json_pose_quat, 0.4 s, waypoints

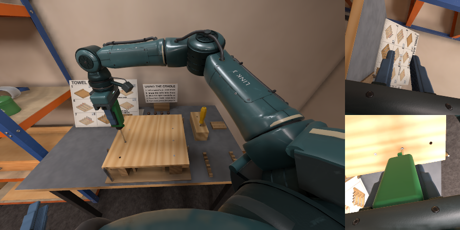R 515 -44 257, 0 1 -100, -88 47 0, 42. L 394 236 112, 100 -2 -2, 2 1 100, 26. Base. Head -32 38. Camera 101 -46 541, 67 -42 -62, -53 -85 0
{"right": {"position": [0.515, -0.044, 0.257], "rotation": [0.003, -0.514, 0.858, 0.002], "gripper": 0.042}, "left": {"position": [0.394, 0.236, 0.112], "rotation": [0.504, 0.506, 0.502, 0.488], "gripper": 0.026}, "base": [0.000, 0.000, 0.000], "head": [-0.559, 0.665]}

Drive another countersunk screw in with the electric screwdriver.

{"right": {"position": [0.516, -0.044, 0.244], "rotation": [0.002, -0.511, 0.860, 0.005], "gripper": 0.032}, "left": {"position": [0.395, 0.236, 0.111]}}
